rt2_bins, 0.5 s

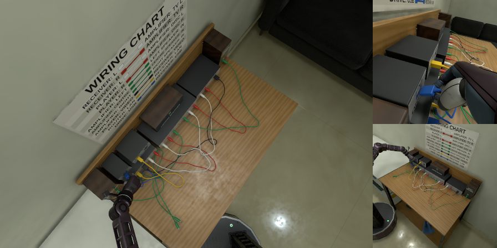R 454 -588 122, 30 -39 -87, -79 -61 0, 0, tips 7 39 101, 15 41 102, 6 36 53, -8 35 50, -18 34 45. Base. Camera 187 -525 1240, -3 -24 -97, -99 14 0

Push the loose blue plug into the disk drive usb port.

0 122 133 141 128 128 146 202 128 122 129 126 134 128 127 129 135 128 128 130 128 128 129 128 128 128
